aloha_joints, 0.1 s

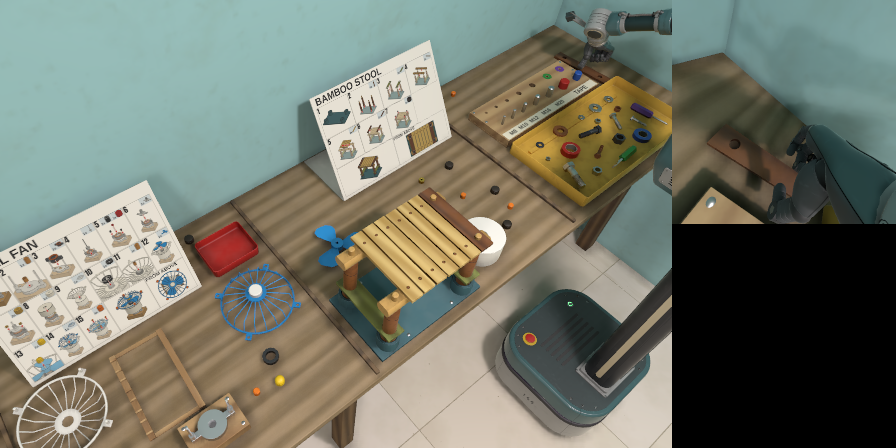R joints 80 52 -109 60 64 -70 108, 593 -494 20, 0 8 -100, 6 -99 -8, 26, tips 16 18 107, 16 76 107, 6 43 75, -10 40 66, -21 39 59. Torso joints 708. Base. Camera -111 1153 1181, 47 -38 -80, -62 -79 0
[1.405, 0.903, -1.911, 1.049, 1.114, -1.219, 1.883, 0.27, 0.016, 0.018, 0.107, 0.016, 0.076, 0.107, 0.006, 0.043, 0.075, -0.010, 0.040, 0.066, -0.021, 0.039, 0.059, 0.708, 0.000, 0.000, 0.000]

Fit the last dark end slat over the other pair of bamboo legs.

[1.371, 0.887, -1.906, 1.022, 1.109, -1.193, 1.892, 0.27, 0.016, 0.019, 0.107, 0.016, 0.075, 0.107, 0.006, 0.043, 0.074, -0.010, 0.040, 0.066, -0.021, 0.039, 0.059, 0.708, 0.000, 0.000, 0.000]
